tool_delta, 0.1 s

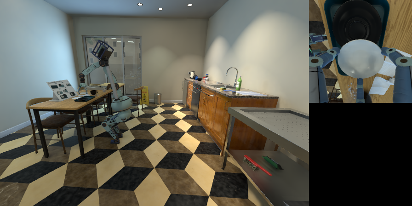R -1045 391 1897, 0 100 2, -86 -1 51, 107, tips 0 -63 147, 53 30 147, -52 29 147. Base. Camera 493, 1 27 96, 100 -2 0

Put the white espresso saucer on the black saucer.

R533473520501501500485t500510500i488493500m511493500 B500500500
